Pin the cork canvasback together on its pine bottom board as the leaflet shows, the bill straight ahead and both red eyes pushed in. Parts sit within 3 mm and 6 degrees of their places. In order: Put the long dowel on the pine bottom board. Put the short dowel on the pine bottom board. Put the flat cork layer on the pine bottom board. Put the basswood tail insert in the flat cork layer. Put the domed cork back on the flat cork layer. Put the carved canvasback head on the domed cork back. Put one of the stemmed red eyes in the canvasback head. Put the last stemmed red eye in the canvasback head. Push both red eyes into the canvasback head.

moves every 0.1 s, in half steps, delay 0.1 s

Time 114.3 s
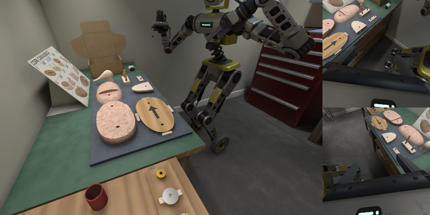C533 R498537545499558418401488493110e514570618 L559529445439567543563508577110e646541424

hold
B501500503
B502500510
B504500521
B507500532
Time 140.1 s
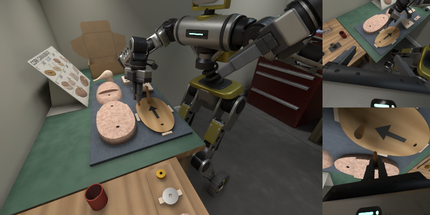C533 R471579389487596477585499448011e447551462 L534529338433567533551508586110e624541331

R551500414496466500500
R558500420496468500500
R567500437495470502500
R572500453494472503500
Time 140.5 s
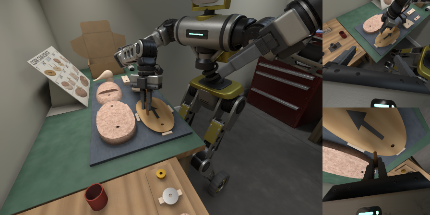C533 R484579372492596471596499471011e450547446 L534529338434567533551508586110e624541331

R563510473495478502500
R546522487497484501500
R525526493
R508522498
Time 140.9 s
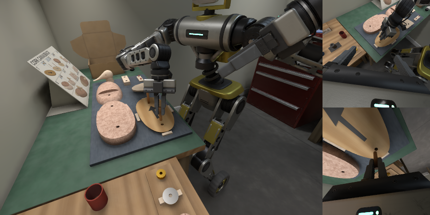C533 R494583368495595468599500483011e454548441 L534529338433567533551508586110e624541331

R502512501500500500500
hold
R500500500
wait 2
R498502499
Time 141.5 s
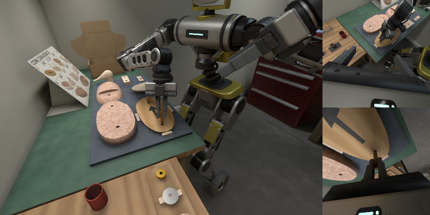C533 R495585368495595468599500483011e454549441 L534529338433567533551508586110e624541331

R499506497
R501510498497500501500
R500510500
R499510502
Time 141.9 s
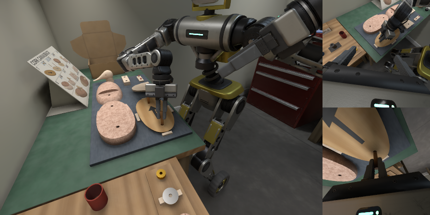C533 R494586368494594467599500483011e454550442 L534529338433567533551508586110e624541331

R500512500
R500512500
R500510500e503510502
R500508500e503510502
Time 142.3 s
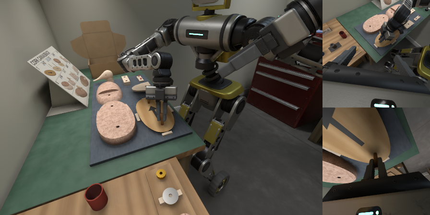C533 R494589368494594467599500483011e455551442 L534529338433567533551508586110e624541331

R500506500
hold
hold
R500500500
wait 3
R500500500500500500525
hold
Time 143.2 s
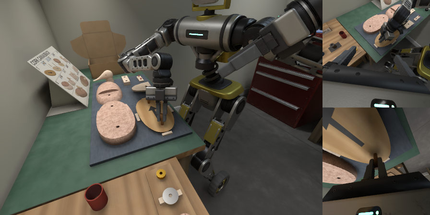C533 R494589368494594467599500483011e455552442 L534529338433567533551508586110e624541331

hold
hold
hold
R501492503
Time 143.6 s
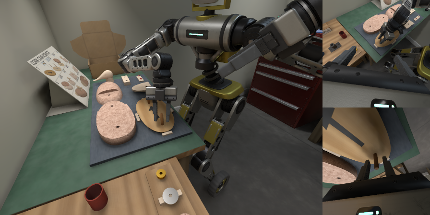C533 R494589368494594467599500483036e455552442 L534529338433567533551508586110e624541331

R501480507
R501460514
R500444521503500499540
R485448519504508497540
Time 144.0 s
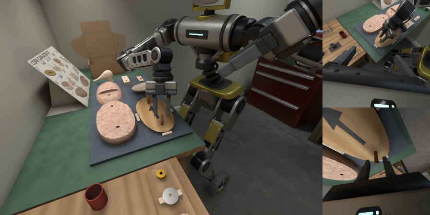C533 R495581371495595468599500483045e453548442 L534529338433567533551508586110e624541331

R465464513504516497540
R440484505506524494525
R422498500508530493500e488498521
R444502501507522495500 Le492510498
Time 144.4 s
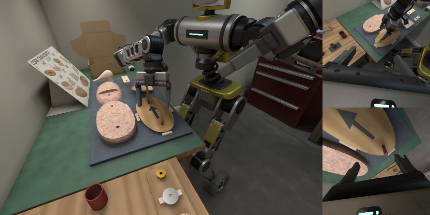C533 R482576372493596473594497466100e450545446 L534529338433567533551508586110e624541331

R479500500 Le482520495
R498500499 Le476526493
Le473528492
Le468528491
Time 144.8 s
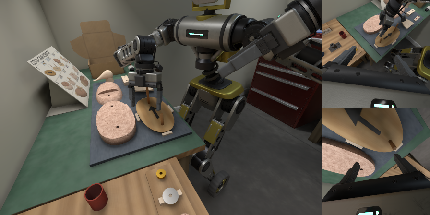C533 R480576372493596475593497463100e450545446 L534529338433567533551508586110e619546329

Le465530492
Le460530494
Le456532493
Le453532494
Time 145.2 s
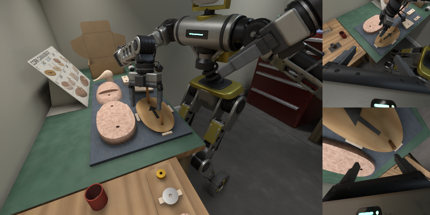C533 R480576372493596475593497463100e450545446 L534529338433567533551508586110e610553327

Le450530495
R488500500501504498500 L499500502500500500460e455524495
R450502499505520496500 L493506505502496497460
R414504498508536493500 L485512510504490493460e512490500
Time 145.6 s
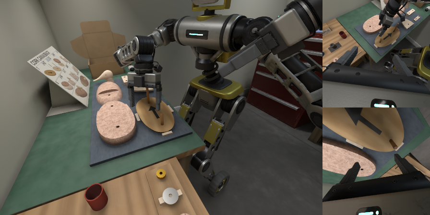C533 R475576372493597477590497457100e449545447 L534530339434567533550507587071e602558326

R398504498510542490500 L475520520506482485460e539466496
R399506501512542491500 L463528530509476480460e540450490
R406504500511538492500 L452536537514470476468e515448481
R412504497508536493500 L445540540515464474500e485454473
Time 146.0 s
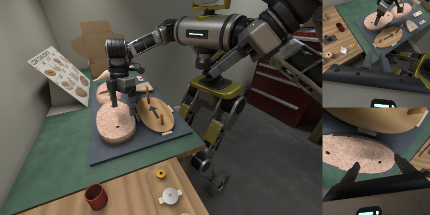C533 R453577372494599488572496431100e448542448 L526536345439575527534494594000e608548324

R417504497508534493500 L444542542516462472500e443476470
R419504498508534493500 L445542545516462472500e407502473
R420502499507532495500 L441544547517460470500e384510481
R425502499507530495500 L436546553518456469500e375506490
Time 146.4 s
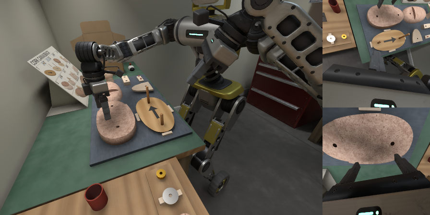C533 R435578371498600496551498414100e449537443 L513546354450584520502478598000e590546318

R433502497507528495500 L431550558516452468500e378488496
R454504497506520497500 L428552558513448468500e385472500
R473502499503512499500 L429552557510446469500e387466510
R488500500 L429552557508444470500e387470521
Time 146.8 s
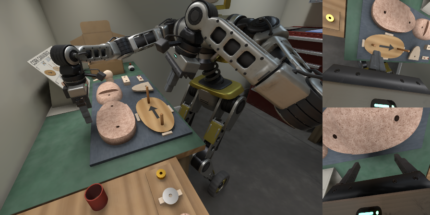C533 R424579371501600500537500407100e452533437 L497557367466593513459473587000e563542318

L429552557504442472500e390474532
L429552557501442473500e393476543
L429552557500442475500e397470552
L432550556500444475500e407478560
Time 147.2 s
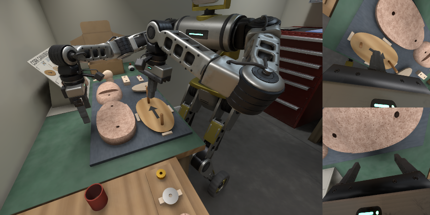C533 R424579371500600500537500407100e452533437 L482569379483599503421485560000e539535327

L438544550501448478500
L449536542501458482500
L462528536501468487500
L475518525500478491500
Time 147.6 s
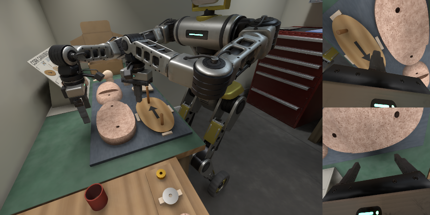C533 R424579371500600500537500407100e452533437 L470577388498600499405498531000e524535341

L486512513501488494500
L493506505501494498500
hold
hold
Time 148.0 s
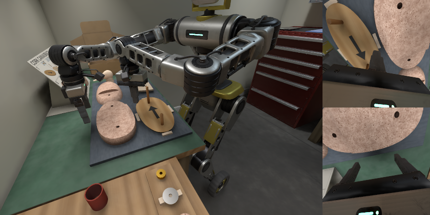C533 R424579371500600500537500407100e452533437 L468579390500600499403500525000e522536344

R500508500 L500506500
R502518501 L498516499
R503532502 L495532497
R505542503 L492542498502500501500
